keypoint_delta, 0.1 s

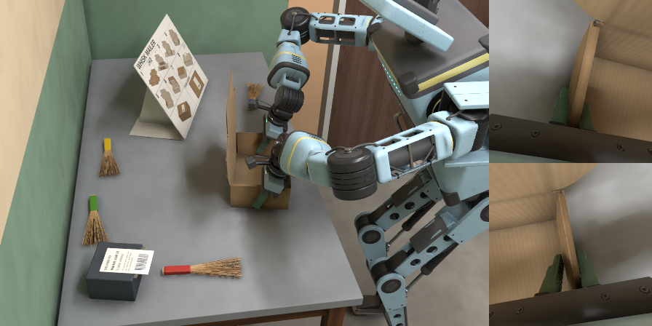R 74 1029 1461, -38 92 11, 2 -11 99, 24. L 63 1040 1204, -38 92 1, 3 0 100, 9. Base. Camera 1062, 1 60 80, 100 -2 0

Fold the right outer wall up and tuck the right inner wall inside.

R505506499495498513494499493 L501506501494499492496498501 B500500500
